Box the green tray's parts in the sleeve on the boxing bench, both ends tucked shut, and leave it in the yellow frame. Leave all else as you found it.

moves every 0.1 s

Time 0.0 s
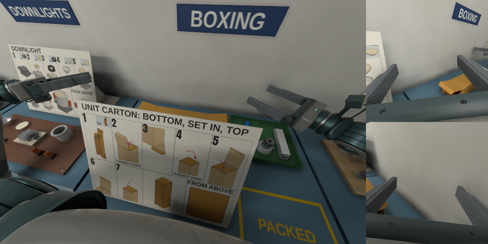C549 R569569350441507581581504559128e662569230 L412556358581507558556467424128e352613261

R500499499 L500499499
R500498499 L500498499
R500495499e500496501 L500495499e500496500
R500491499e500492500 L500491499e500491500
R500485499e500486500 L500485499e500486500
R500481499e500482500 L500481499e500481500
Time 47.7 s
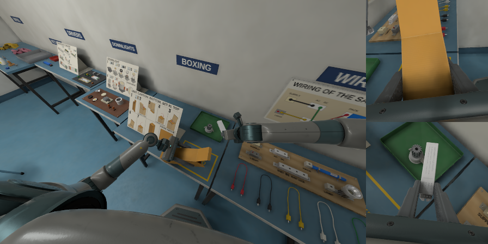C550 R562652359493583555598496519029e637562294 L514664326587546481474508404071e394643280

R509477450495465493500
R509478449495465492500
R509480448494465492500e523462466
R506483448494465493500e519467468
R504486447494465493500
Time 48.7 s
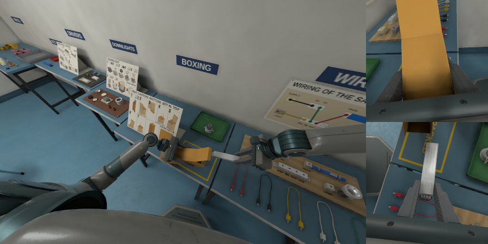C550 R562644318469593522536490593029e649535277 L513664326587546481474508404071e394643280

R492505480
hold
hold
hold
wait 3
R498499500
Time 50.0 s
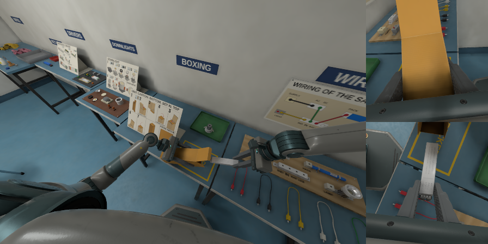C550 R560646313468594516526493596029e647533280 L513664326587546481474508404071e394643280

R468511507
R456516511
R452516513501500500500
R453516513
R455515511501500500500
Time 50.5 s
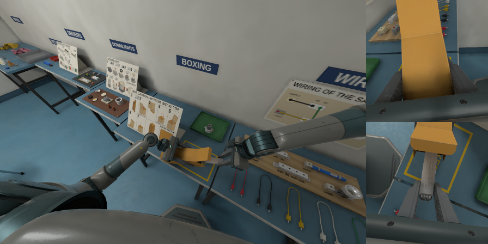C550 R542653318469594516526492596029e635542297 L514664326587546481474508404071e395643280

R461515509
R467514508
R473513507
R478512506501500500510
R485508503501499500507
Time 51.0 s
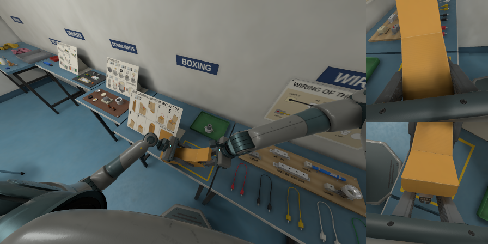C550 R529659322470594516526492596038e623551309 L513664326587546481474508404071e394643280

hold
hold
hold
hold
hold
hold
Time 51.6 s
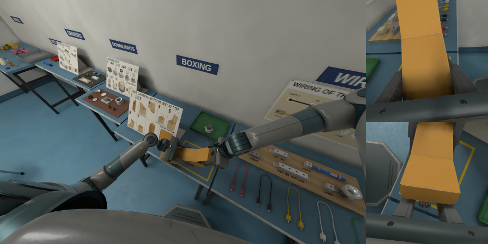C550 R528659322469594516525491596036e621552310 L514664326587546481474508404071e395643280

R501499499
hold
hold
hold
R516492494
R531485492500502500500
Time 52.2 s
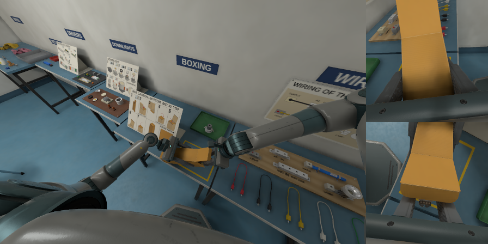C550 R529659322469594516525492596036e622552309 L514664326587546481474508404071e395643280

R540477503501507501500
R537473520503514503500
R528475543504522504500
R517478560505527506500
R510484571505529507500
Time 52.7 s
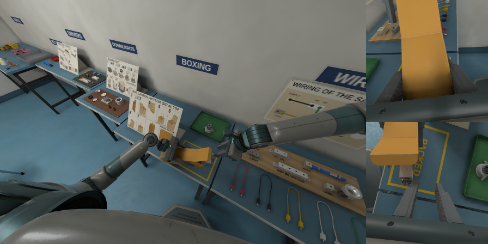C550 R543649333470592527546490588036e634544298 L513664326587546481474508404071e394643280

R507489574505530507507
R506495574505530507500
R505500573506530508509
R505508572506530509500
R505515571505530509513 L499498499500500499500
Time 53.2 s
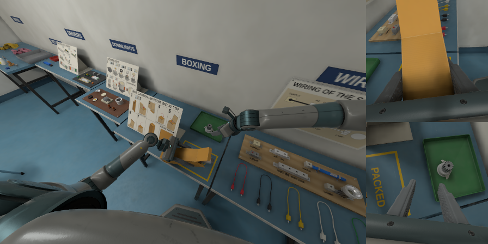C550 R546648365476586545581492558049e631552301 L514664326587546481474508404071e395643280

R505522569505529509500 L496492501498500496500
R504526563505527509500 L492486502496501491500
R503521543504519506500 L488481503494501487500
R501511521 L484478504493502485500
R500502505502504501500 L482476505492502483500
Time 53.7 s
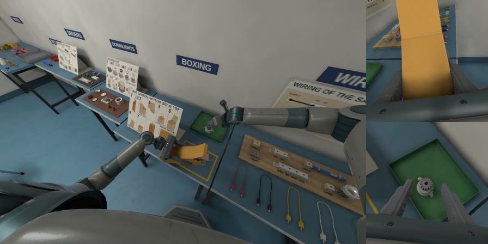C550 R548656388484582555596500528062e623566307 L510659327591534477474505404071e392643278

R499499500 L480475505492502481500
L478477506492502481500
L478479506492502481500
L479482506493502482500
L482485505494502484500
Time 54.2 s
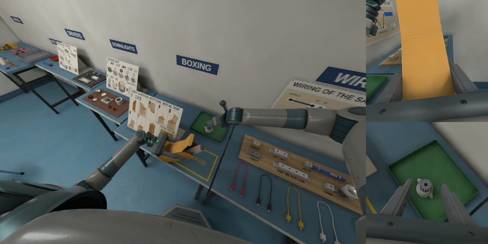C550 R548656389484581557596500527062e623567307 L501649330596508472472501404071e392643276

L488490503496501489500
hold
hold
hold
hold
R499512504
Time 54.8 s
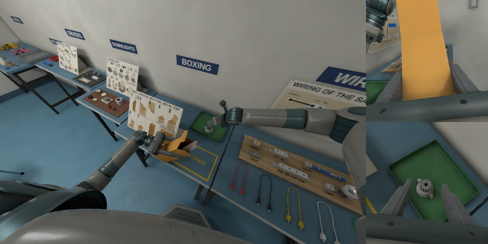C550 R548656389484581557596500527062e623567307 L498647331596500472472500404071e393644275

R498524508500501500500
R497534512
R497534513
R496531511500501500500
R498527508
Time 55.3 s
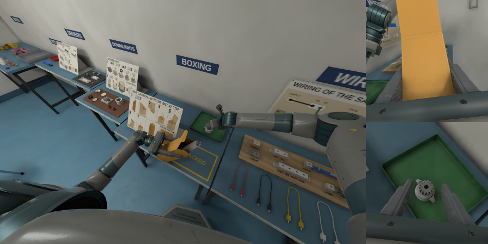C550 R547669394485581556597500526062e617575309 L498647331596500471471500404071e393644275

R498522506
R499518504
R499511502
hold
hold
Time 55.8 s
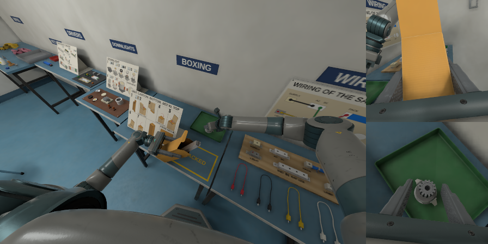C550 R546676396485581556597500526062e614580310 L498647331596500471471500404071e393644275

R500499499500500500460
R500499499500500500460
R500499499500500500460
R501499499500500500490
R501499499500500500490
R501499499500500500490
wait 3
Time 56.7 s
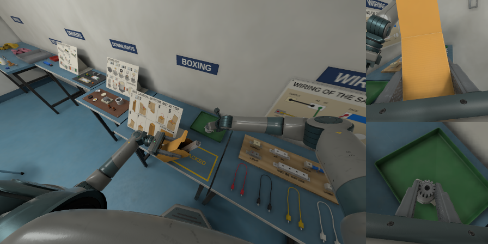C550 R546677396485581556597500526033e614580310 L498647331596500471471500404071e393644275

hold
R500480499
R499460497501499500500
R495443489505496502500
R490438477508491503500
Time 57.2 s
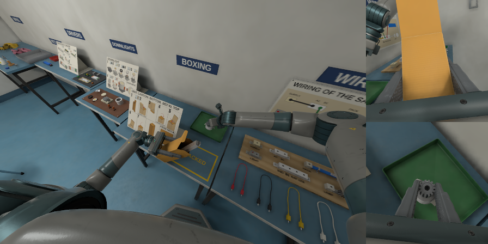C550 R545663394483579558596500528033e617574309 L498647331596500471471500404071e393644275

R485438466513486505500
R481439458515483507500
R480442451517480508500
R479443447517478509500
R480445443516476510500
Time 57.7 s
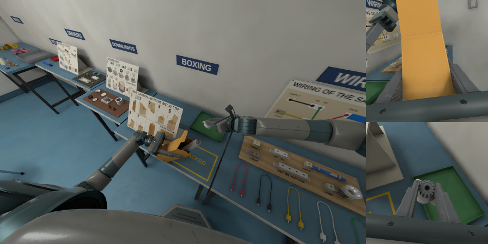C550 R537638375459562567585500552033e635569295 L498647331596500471471500404071e393644276

R481447439515474510500
R479452435514473511500
R476458432513471512500
R468467430511470513500
R461476429509469513500
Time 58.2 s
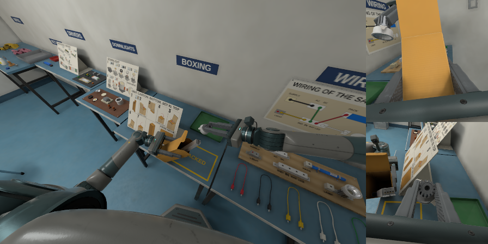C550 R527620348426540553558499582032e648567277 L498647332596499471471500404071e393644276

R454485429506469513500
R453491433504471512500
R466496453502479509500
R481499475
hold
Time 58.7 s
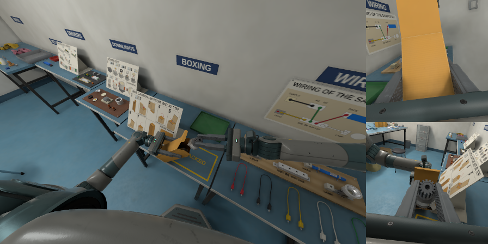C550 R513616328408527529530500595032e648571276 L498647331596499471471500404071e393644276

hold
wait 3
R499500499
R498500499
hold
hold
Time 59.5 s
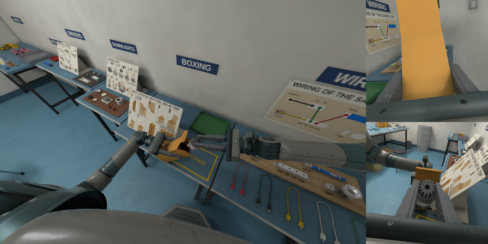C550 R512617327408527528529500596032e648571276 L498647331596499471471500404071e393644276

hold
R500497499503498506500
R502496499506497513500
R503497498508496518500e499553471
R503500498509496519500
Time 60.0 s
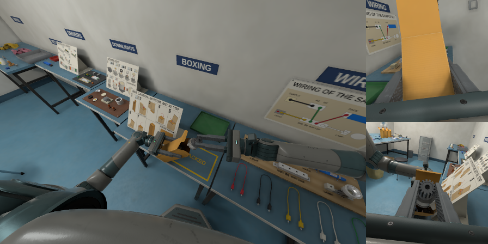C550 R512616327405515526526498597032e648581271 L498647331596499471471500404071e393644276

R495507500507498514500
R487516503505499509500
R481523505
R479526506
R478527505
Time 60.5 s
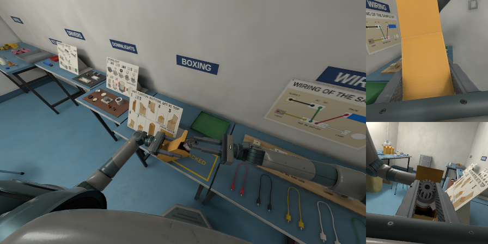C550 R508623328403500524524495597032e642598268 L498647331596499471471500404071e393644276

R478527505
R479526505
R481524505
R484520504
R488515502500500500510
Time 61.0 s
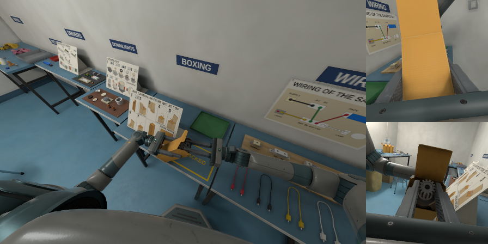C550 R499634331403500524524495597032e633608272 L498647331596499471471500404071e393644276

R493509501500500500507
hold
hold
hold
hold
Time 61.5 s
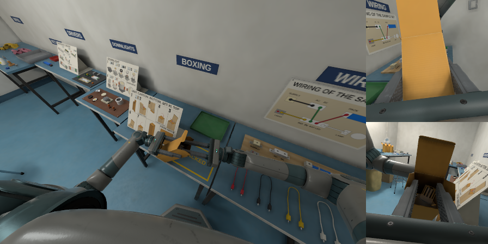C550 R497636331403500524524495597039e631610273 L498647331596499471471500404071e393644276

hold
hold
hold
R500498499
hold
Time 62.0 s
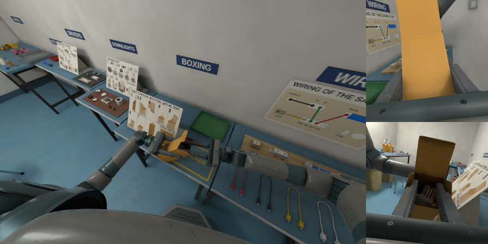C550 R497636331403500524524495597039e631610273 L498647331596499471471500404071e393644276

hold
hold
R511486496e512485499
R522472492500500499500
R529464490499500496500
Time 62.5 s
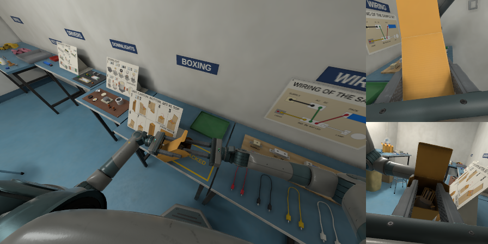C550 R500632330403501524524495597039e635606272 L498647331596498471471500404071e393644276

R528465490497500492500
R520476493495501487500
R512487495494501482500
R506495497494501480516
R504498498494501479500
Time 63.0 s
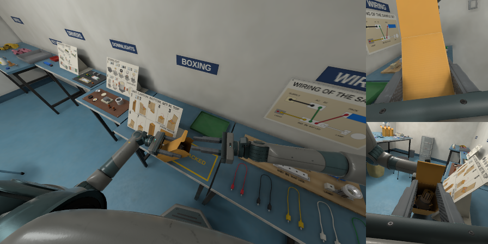C550 R508623328406521525525497597053e645582277 L498647332596499471471500404071e393644276

R504500498493501479500
R504501498493501478515
R505502498492501476500
R506502498492502474500
R507502497491502472540e446397546
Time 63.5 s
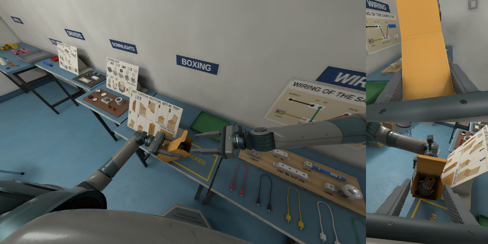C550 R510624327418553523527499596070e637547295 L498647331596499471471500404071e393644276

R508502496491502469540e429390543
R508502497492502473519e427404534
R505501498495501482500e447437520
Re472470509
hold
